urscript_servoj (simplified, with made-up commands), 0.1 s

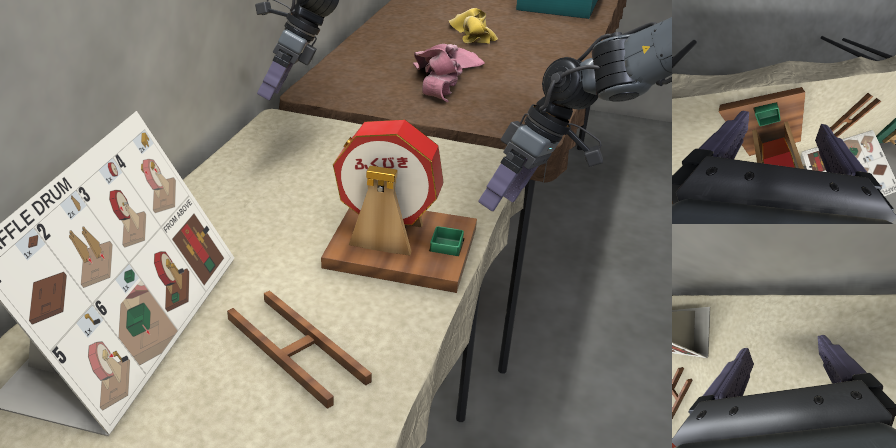R joints 0 67 -55 120 -1 -57 -58, 351 -328 164, 50 -13 -85, -65 -71 -28, 91. L joints 35 67 -105 124 6 -45 21, 275 227 146, 41 -19 -89, 88 34 33, 94. Torso joints 604. Base. Camera 1163 949 814, -51 -67 -54, -79 61 0
right: servoj([0.0042, 1.1687, -0.9611, 2.0930, -0.0235, -0.9927, -1.0056])
right: rq_move(9)
left: servoj([0.6119, 1.1761, -1.8279, 2.1590, 0.1046, -0.7790, 0.3642])
left: rq_move(0)
set_torso([0.604])
set_base([0.000, 0.000, 0.0000])

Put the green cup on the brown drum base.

halt
